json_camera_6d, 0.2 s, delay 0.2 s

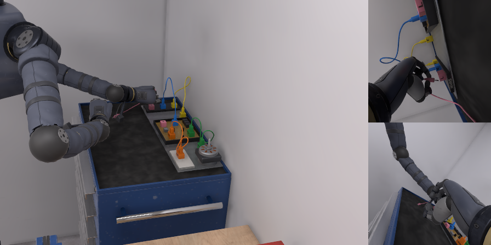R -317 -24 1605, -13 26 96, -5 -96 26, 8, tips 18 30 106, 18 64 108, 6 44 74, -10 40 66, -21 39 59. L -137 -103 1929, 20 -5 98, -98 -8 19, 0, tips 10 -36 105, 19 -53 108, 6 -46 62, -10 -43 55, -23 -42 51. Base. Camera 841, 6 -89 -45
{"right": {"position": [-0.317, -0.024, 1.605], "rotation": [-0.991, 0.011, -0.136, -0.047, -0.964, 0.260], "gripper": 0.008, "thumb": [0.018, 0.030, 0.106], "index": [0.018, 0.064, 0.108], "middle": [0.006, 0.044, 0.074], "ring": [-0.010, 0.040, 0.066], "little": [-0.021, 0.039, 0.059]}, "left": {"position": [-0.137, -0.103, 1.929], "rotation": [-0.067, 0.996, 0.063, -0.978, -0.078, 0.193], "gripper": 0.000, "thumb": [0.010, -0.036, 0.105], "index": [0.019, -0.053, 0.108], "middle": [0.006, -0.046, 0.062], "ring": [-0.010, -0.043, 0.055], "little": [-0.023, -0.042, 0.051]}, "base": [0.000, 0.000, 0.000]}

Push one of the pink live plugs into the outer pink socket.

{"right": {"position": [-0.317, -0.023, 1.605], "rotation": [-0.991, 0.012, -0.136, -0.047, -0.965, 0.260], "gripper": 0.009, "thumb": [0.018, 0.030, 0.106], "index": [0.018, 0.064, 0.108], "middle": [0.006, 0.044, 0.074], "ring": [-0.010, 0.040, 0.066], "little": [-0.021, 0.039, 0.059]}, "left": {"position": [-0.136, -0.103, 1.929], "rotation": [-0.067, 0.996, 0.062, -0.978, -0.078, 0.194], "gripper": 0.000, "thumb": [0.015, -0.044, 0.102], "index": [0.021, -0.042, 0.100], "middle": [0.006, -0.046, 0.062], "ring": [-0.011, -0.043, 0.055], "little": [-0.022, -0.043, 0.050]}, "base": [0.000, 0.000, 0.000]}
